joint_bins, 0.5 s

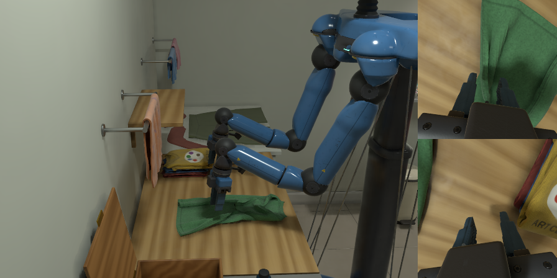R joints 1 10 107 -3 -107 -37, 517 -236 101, 17 -6 -98, 55 -82 14, 40. L joints -20 16 96 -6 -105 38, 527 71 84, 15 4 -99, 33 -94 1, 34. Torso joints 697. Base. Camera 602 1425 901, -3 -92 -38, -100 4 -1

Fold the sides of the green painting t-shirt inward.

128 128 128 128 128 128 108 156 167 56 141 155 119 93 128 128 128 128
